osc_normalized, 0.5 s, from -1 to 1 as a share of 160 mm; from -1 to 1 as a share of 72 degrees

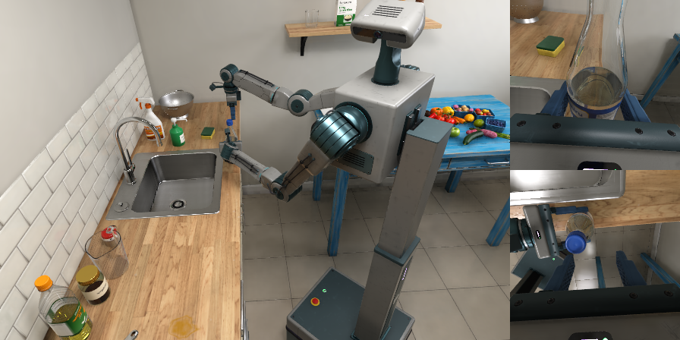R 792 -27 270, 4 -3 -100, 72 -69 5, 60. L 793 0 112, 66 -67 -35, -71 -70 -1, 65. Camera -320 962 1008, 57 -57 -59, -73 -68 -5

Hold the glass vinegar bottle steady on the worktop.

[-0.009, 0.122, -0.021, 0.013, 0.014, -0.102, -0.08, 0.001, -0.005, -0.051, 0.000, 0.000, 0.000, -0.01]
